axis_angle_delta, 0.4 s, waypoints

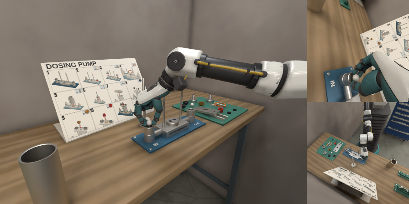R 634 -135 900, 6 -14 -99, 92 40 0, 14, tips 15 31 124, 24 59 125, 6 60 125, -10 42 58, -21 41 52. Base. Camera 401 275 1133, 44 -84 -33, -89 -46 -1

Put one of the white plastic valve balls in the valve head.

position: 0.0 -0.1 4.3; rotation: -0.44 0.53 -0.72 0.7; gripper: 3.1; thumb: 0.0 -0.6 0.0; index: 0.0 1.1 0.0; middle: 0.0 1.0 0.0; ring: 0.0 0.0 0.2; little: 0.1 -0.2 0.3
base: 0.0 0.0 0.0
